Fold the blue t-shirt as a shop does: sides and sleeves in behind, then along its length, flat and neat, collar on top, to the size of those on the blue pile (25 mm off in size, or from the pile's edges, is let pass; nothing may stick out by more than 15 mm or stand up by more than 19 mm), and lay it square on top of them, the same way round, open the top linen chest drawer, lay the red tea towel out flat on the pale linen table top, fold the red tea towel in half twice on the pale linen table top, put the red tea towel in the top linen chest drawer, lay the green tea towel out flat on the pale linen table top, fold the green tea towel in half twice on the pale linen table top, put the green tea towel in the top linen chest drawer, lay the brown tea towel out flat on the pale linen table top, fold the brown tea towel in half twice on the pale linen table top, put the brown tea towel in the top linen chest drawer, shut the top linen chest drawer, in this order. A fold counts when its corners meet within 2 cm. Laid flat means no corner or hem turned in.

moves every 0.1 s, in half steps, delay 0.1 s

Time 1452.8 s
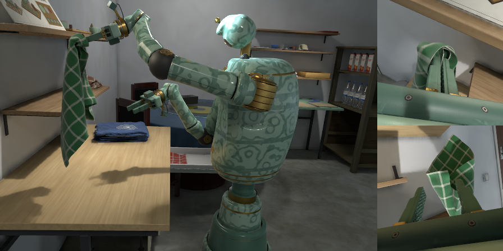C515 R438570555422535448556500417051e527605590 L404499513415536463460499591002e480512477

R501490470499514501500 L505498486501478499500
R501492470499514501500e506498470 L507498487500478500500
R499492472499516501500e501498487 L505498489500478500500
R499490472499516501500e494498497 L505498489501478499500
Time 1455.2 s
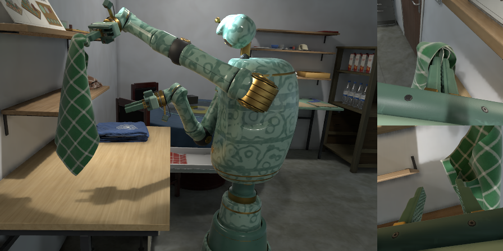C515 R438563533407531481520500402051e521601578 L407499504449541424417500555002e493502510

hold
hold
hold
hold
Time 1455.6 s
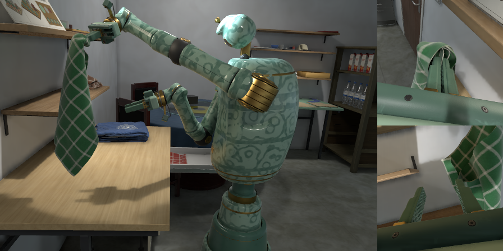C515 R438563533407531481520500402051e521601578 L407499504449541424417500555002e493502510

hold
hold
hold
hold
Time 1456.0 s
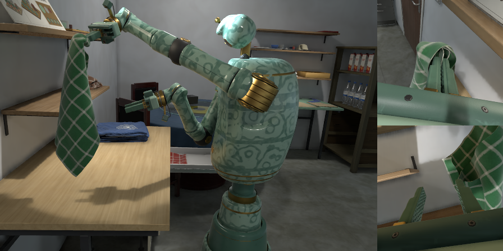C515 R438563533407531481520500402051e521601578 L407499504449541424417500555002e493502510

hold
hold
hold
hold
